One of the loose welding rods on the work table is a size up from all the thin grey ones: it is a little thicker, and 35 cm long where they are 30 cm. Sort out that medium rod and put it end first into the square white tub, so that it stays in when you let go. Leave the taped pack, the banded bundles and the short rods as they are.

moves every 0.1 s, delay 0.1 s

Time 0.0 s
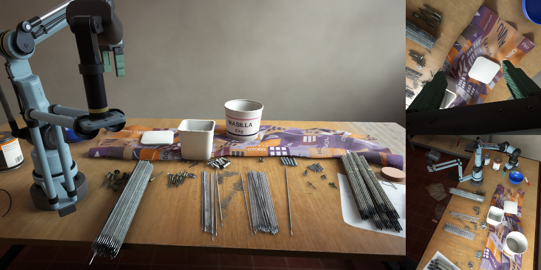C524 R419553505500600500434500575094

hold
R502501499
R506503496499500499500
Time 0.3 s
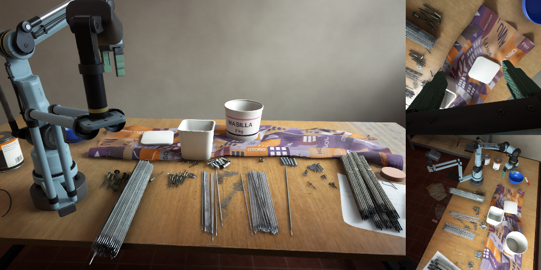C524 R419553505500600500434500575094

R513508491498500498500
R520513486497499497460
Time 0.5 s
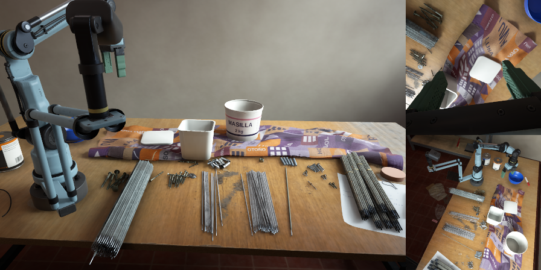C524 R421554504501600499434501575094

R529517481496499496460
R537520476495499495460
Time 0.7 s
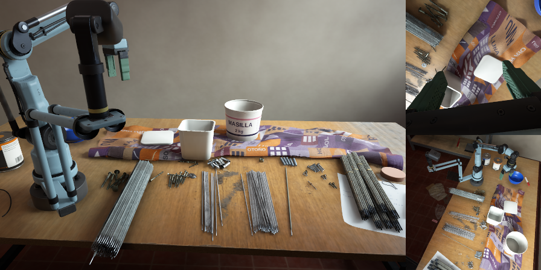C524 R426557501503600497433504574094

R541523473495499495500
R543524471494499494500
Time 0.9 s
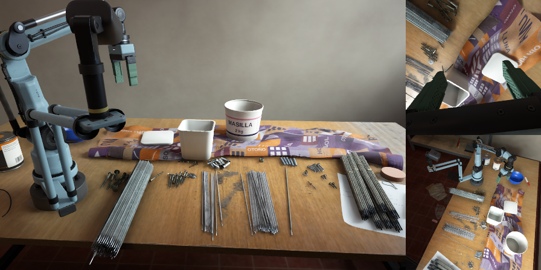C524 R434561496507600494433509574088

R545524470494498494460
R546524470494498493460
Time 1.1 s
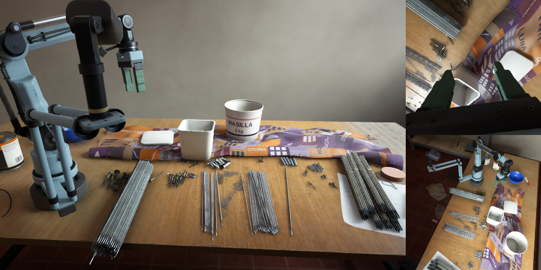C524 R443566490511599490433515573060

R546524470494499493462
R546523471493499493500
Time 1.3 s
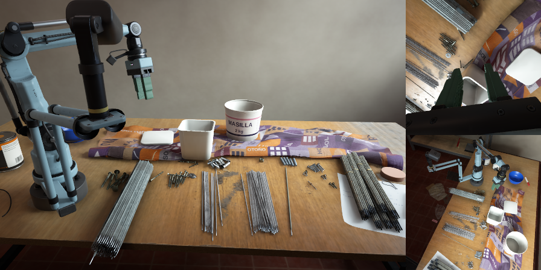C524 R452571484515598486433520571031

R546522471493499494500
R547522471494498494500
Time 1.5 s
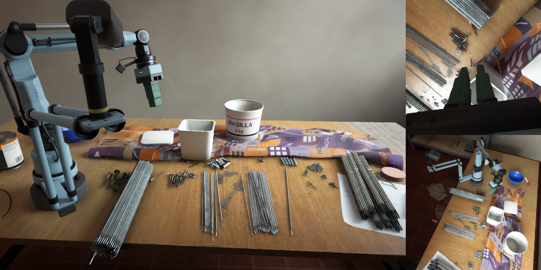C524 R462576477519596482433527570014

R546522471494498493500
R546521471494498493500
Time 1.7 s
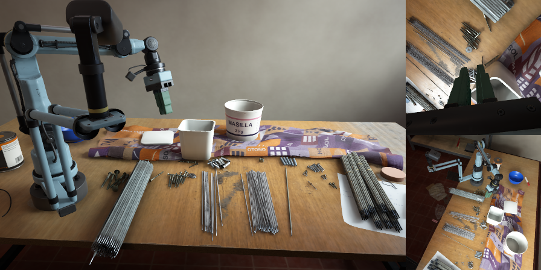C524 R472581471523595478434532568014

R545520472494499493500
R545520473494499494500
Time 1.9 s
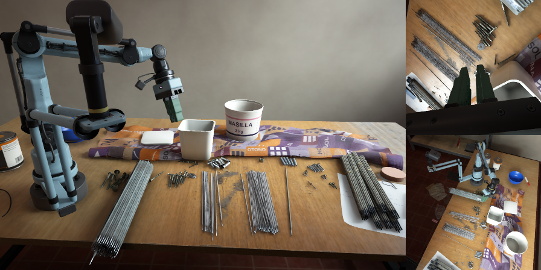C524 R481585465528593474434538565014

R545520473494499494500
R547520472494498493500
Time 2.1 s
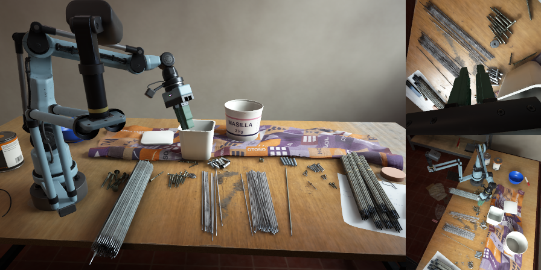C524 R490590460532590471436543563014

R546519472493498493500
R545518473493498493500
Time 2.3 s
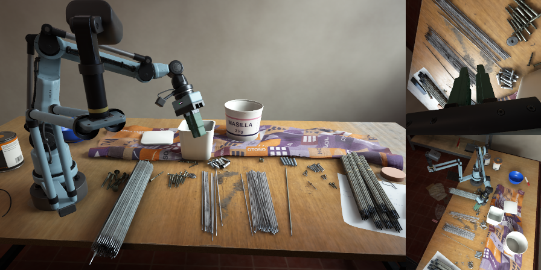C524 R500594454536587467437549560014

R544517474494499494500
R545517474495499494500
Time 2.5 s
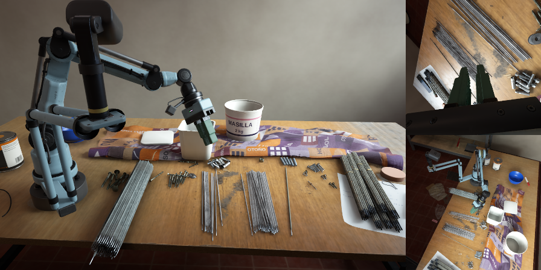C524 R509597448541584464439555557014

R544517475495499493500
R544518475494498493500
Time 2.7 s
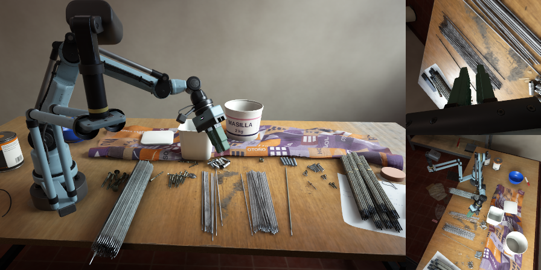C524 R518601443544581461441559555014

R543519475494498494500
R541519476495499495500
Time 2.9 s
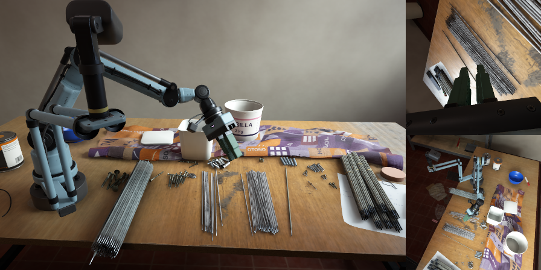C524 R525604439547578459442563552014

R540519478496499495500
R540521479495499495500
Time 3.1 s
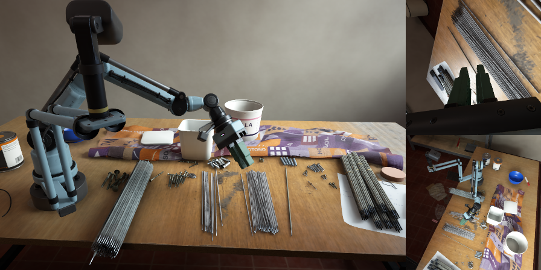C524 R533608434550575456444567550014

R539522479496499495500
R538521479496499495500
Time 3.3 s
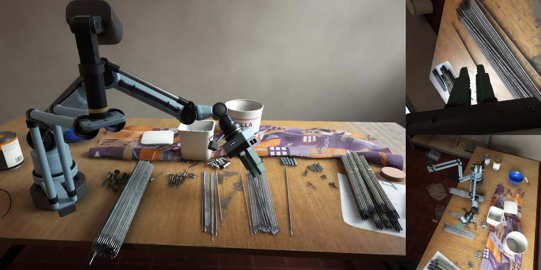C524 R542612429553571454446570547014

R537521480496499496500
R536520482496499496500
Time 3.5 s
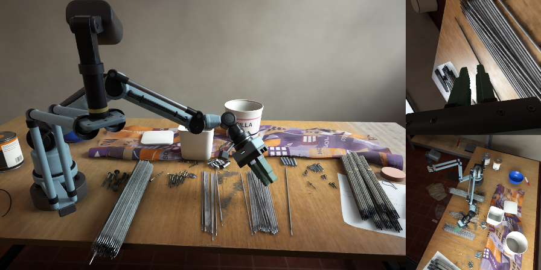C524 R550617425555568452448573545014

R532517485497498496500
R527515486498499497500
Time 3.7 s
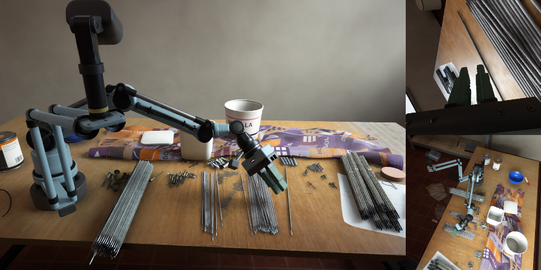C524 R559622420558565450450576541014

R519511490498499497500
R512507494
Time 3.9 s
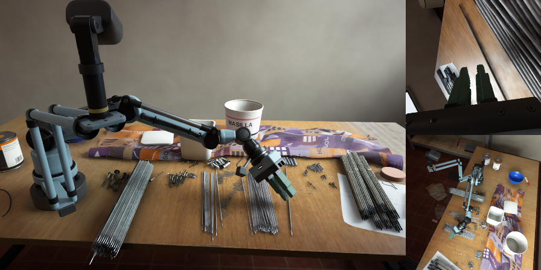C524 R564625417559563450451578540014

R506503497
R503501499
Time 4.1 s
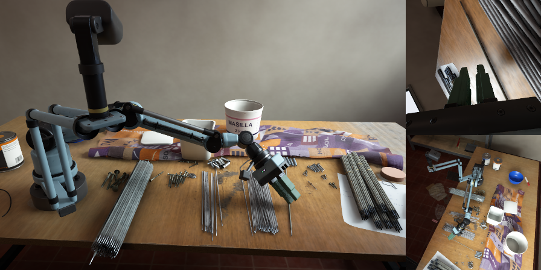C524 R566626416561562450452579539014

hold
hold
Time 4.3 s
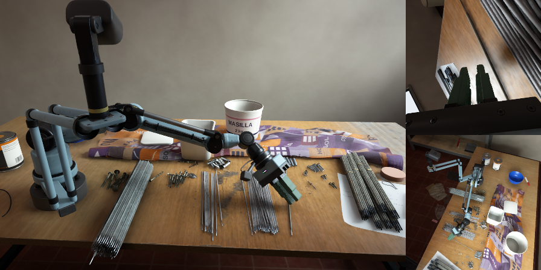C524 R566626416561562450452579539014

hold
R499502502
R498504503
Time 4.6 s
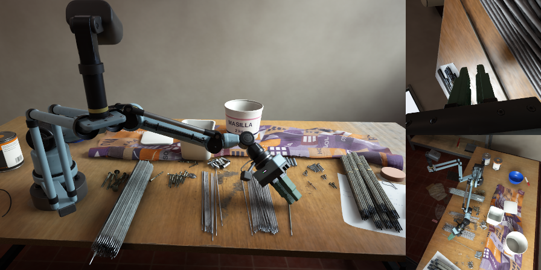C524 R566626416561562450452579539014

R497506504
R496508502
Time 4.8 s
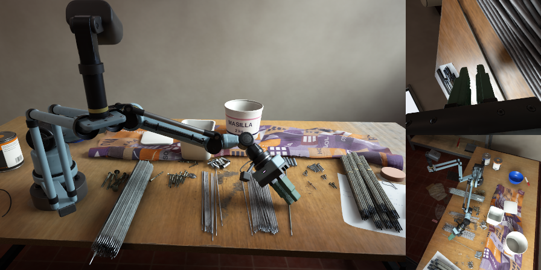C524 R566627417561562450452579539014

R496507497
R496505489
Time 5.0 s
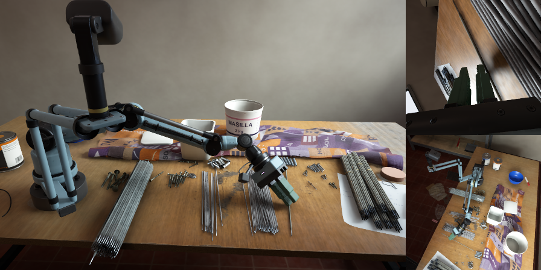C524 R565629417561562450452579539014

R495503480
R493503472
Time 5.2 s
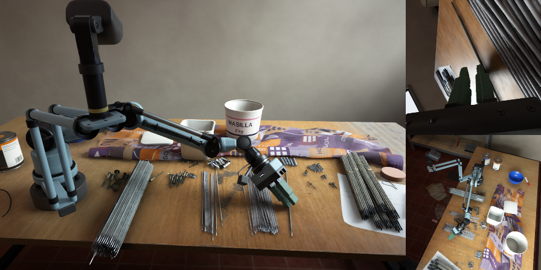C524 R564629415561561450452579539014

R493503467
R492503465
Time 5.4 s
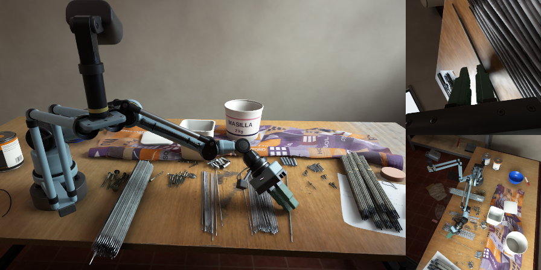C524 R563629409561561450453579539014

R492503465
R492503465
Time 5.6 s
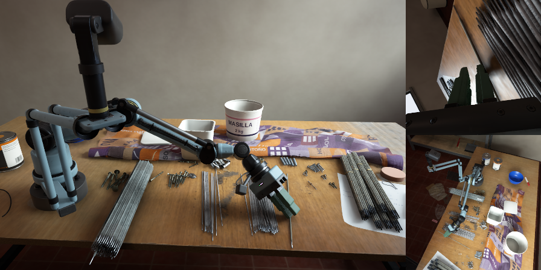C524 R562629403561561450453579539014

R492503466
R492503466
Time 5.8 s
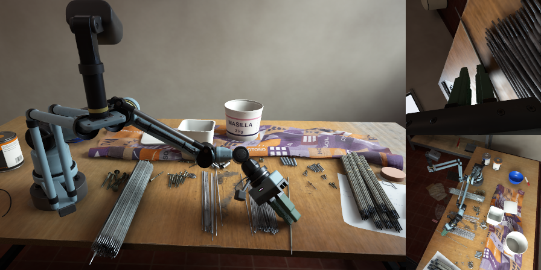C524 R561629398561561450453579539014

R492503466
R493503468
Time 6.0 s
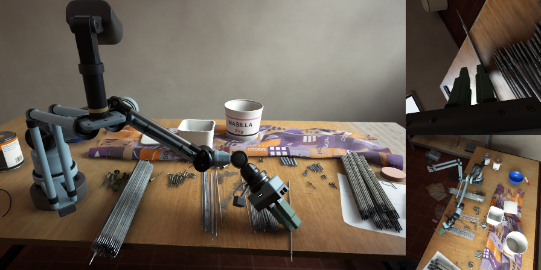C524 R559629390561561450453579539014

R494503474
R496503483
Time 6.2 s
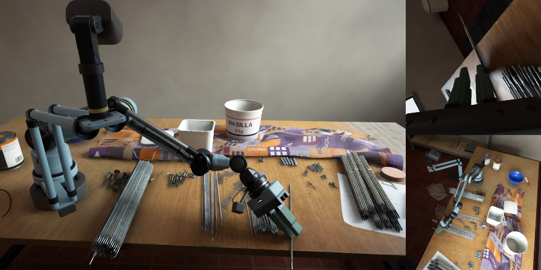C524 R557629384561561450453579539014

R498503490
hold
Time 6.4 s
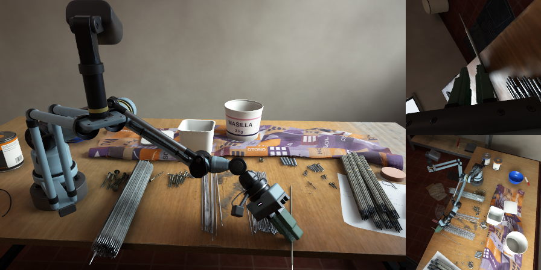C524 R557629382561561450453579539014

hold
hold
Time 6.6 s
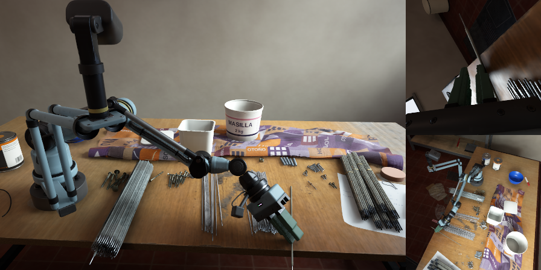C524 R557629382561561450453579539014

R499501498
R498499498499500501500
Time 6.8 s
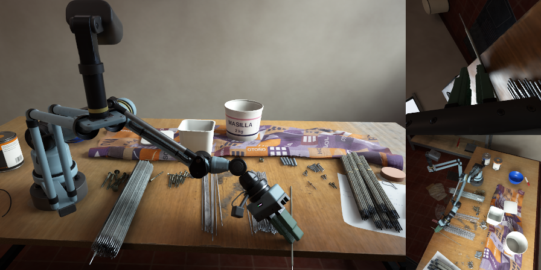C524 R557629382561561450453579539014

R497497496499497501500
R496496494500493501500
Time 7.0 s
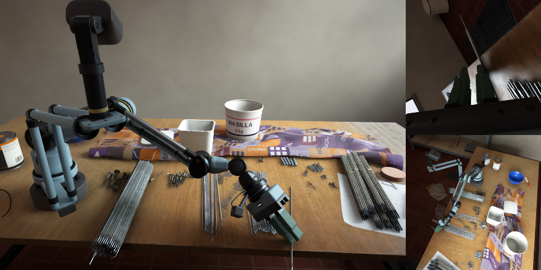C524 R556629381561562450452579538014

R493498489500488501500
R492500484500484502500
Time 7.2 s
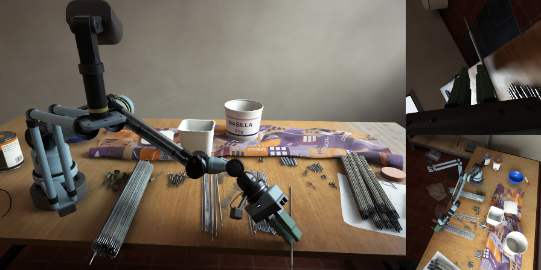C524 R555628380564562454449578536014

R491501482500482502500
R491502482500482502500
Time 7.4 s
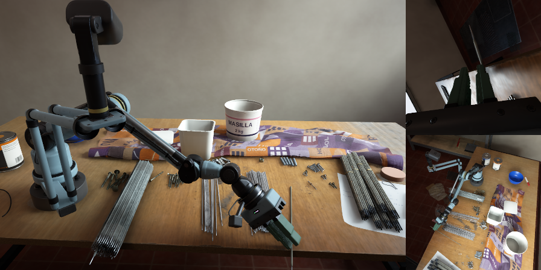C524 R554628376568563462444578529014

R492505486500485501500
R494509492500490501500
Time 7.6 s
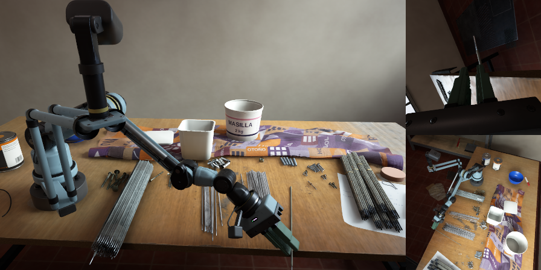C524 R552629373570564469441577524014

R499511496
R503510497
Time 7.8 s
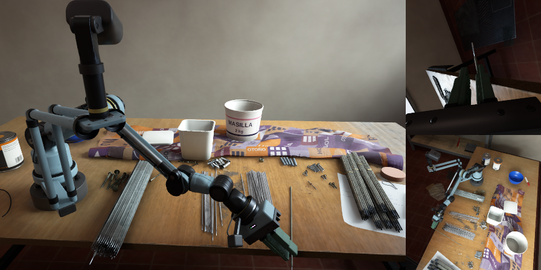C524 R551631371572564475438577518014

R505508499
R504505499
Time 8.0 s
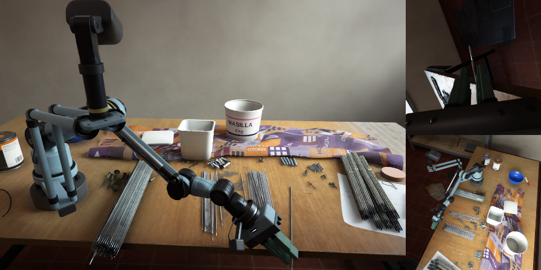C524 R552633371572564475438577518014

hold
hold
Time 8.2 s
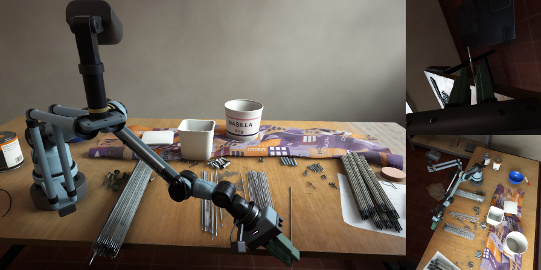C524 R552634370572564475438577518014

R500500500
R500500500500499500486
hold
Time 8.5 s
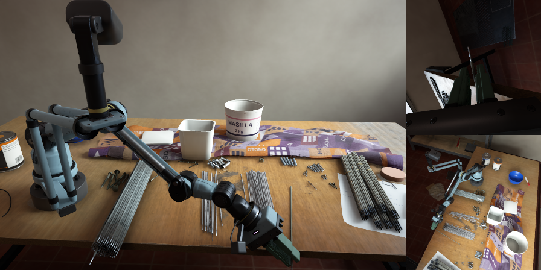C524 R552634370572564475438577518014

hold
hold
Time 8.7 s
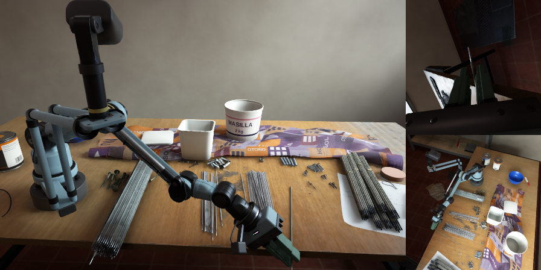C524 R552634370573564476438577518014

hold
hold
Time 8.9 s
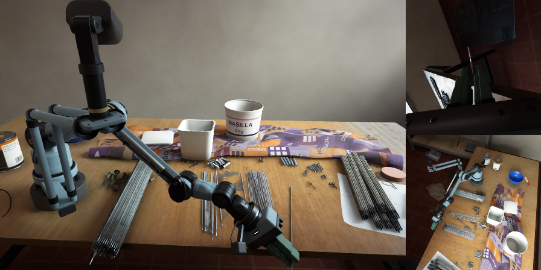C524 R552634370573564476438577518004

hold
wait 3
R500498500
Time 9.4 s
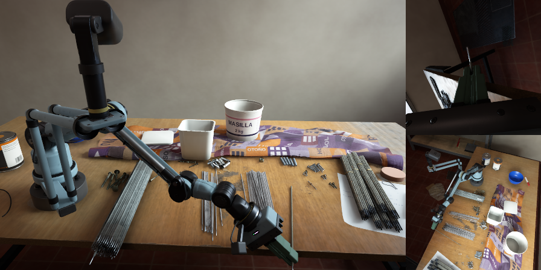C524 R552634370573564475438577518003

R499494501
R497488504499499500500
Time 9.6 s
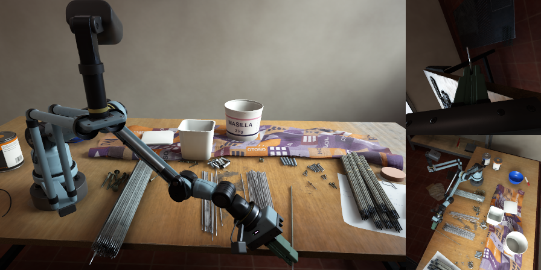C524 R552633370573564475438577518003

R496482508499498501500
R495473515498496503500
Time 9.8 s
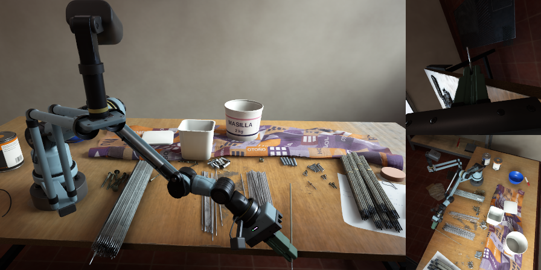C524 R552632371573564475438577517003

R495466522496493504500
R495461529495491505500
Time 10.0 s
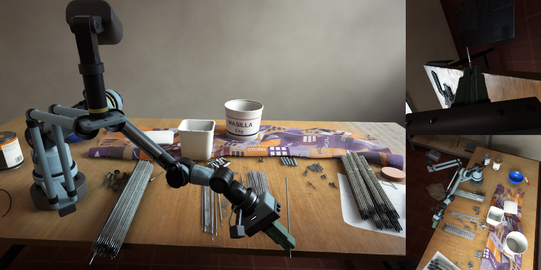C524 R550624375572566477435575513003

R496459533494489506500
R496458535494488506500
